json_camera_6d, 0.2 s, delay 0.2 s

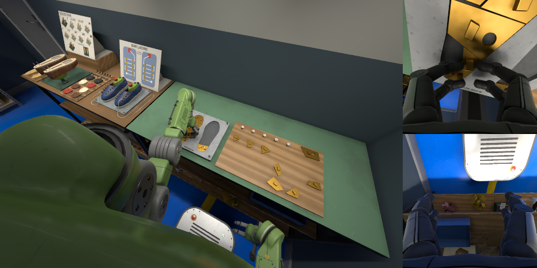R 240 506 679, 0 58 81, -89 -37 26, 126, tips 18 -74 147, 18 74 147, -18 74 147, -18 -74 147. L -79 16 828, -2 78 63, 100 4 -1, 21, tips 18 19 131, 18 -18 131, -18 -16 131, -18 16 131. Base. Head 27 54. Camera 1532, 0 -58 -81
{"right": {"position": [0.240, 0.506, 0.679], "rotation": [-0.456, 0.724, -0.518, -0.890, -0.371, 0.264], "gripper": 0.126, "thumb": [0.018, -0.074, 0.147], "index": [0.018, 0.074, 0.147], "middle": [-0.018, 0.074, 0.147], "ring": [-0.018, -0.074, 0.147]}, "left": {"position": [-0.079, 0.016, 0.828], "rotation": [0.029, -0.630, 0.776, 0.999, 0.035, -0.009], "gripper": 0.021, "thumb": [0.018, 0.019, 0.131], "index": [0.018, -0.018, 0.131], "middle": [-0.018, -0.016, 0.131], "ring": [-0.018, 0.016, 0.131]}, "base": [0.000, 0.000, 0.000], "head": [0.473, 0.951]}

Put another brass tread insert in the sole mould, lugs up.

{"right": {"position": [0.240, 0.506, 0.679], "rotation": [-0.456, 0.725, -0.517, -0.890, -0.371, 0.264], "gripper": 0.126, "thumb": [0.018, -0.074, 0.147], "index": [0.018, 0.074, 0.147], "middle": [-0.018, 0.074, 0.147], "ring": [-0.018, -0.074, 0.147]}, "left": {"position": [-0.079, -0.001, 0.804], "rotation": [0.029, -0.630, 0.776, 0.999, 0.035, -0.009], "gripper": 0.016, "thumb": [0.018, 0.017, 0.131], "index": [0.018, -0.016, 0.131], "middle": [-0.018, -0.015, 0.130], "ring": [-0.018, 0.016, 0.131]}, "base": [0.000, 0.000, 0.000], "head": [0.473, 0.951]}
